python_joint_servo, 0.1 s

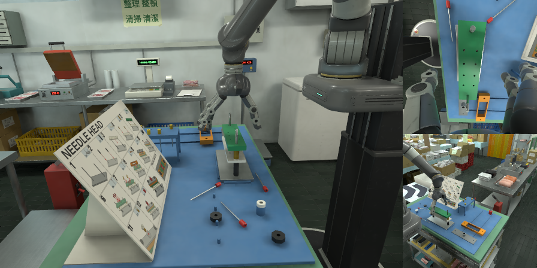R joints -62 33 -61 133 -119 -47 155, 440 54 173, 1 1 -100, 100 2 1, 148, tips 0 -87 178, 30 111 168, 0 84 180, -30 113 166. Torso joints 884. Base. Camera 541 902 458, 1 -94 -35, -100 0 -3
arm.servo_j([-1.076, 0.576, -1.061, 2.323, -2.076, -0.813, 2.713])
arm.gripper.move(0.148)
arm.move_thumb(0.000, -0.087, 0.178)
arm.move_index(0.030, 0.111, 0.168)
arm.move_middle(0.000, 0.084, 0.180)
arm.move_ring(-0.030, 0.113, 0.166)
torso.move(0.884)
base.move(0.000, 0.000, 0.000)

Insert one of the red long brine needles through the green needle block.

arm.gripper.move(0.152)
arm.move_thumb(0.000, -0.093, 0.176)
arm.move_index(0.030, 0.123, 0.159)
arm.move_middle(0.000, 0.090, 0.178)
arm.move_ring(-0.030, 0.124, 0.157)
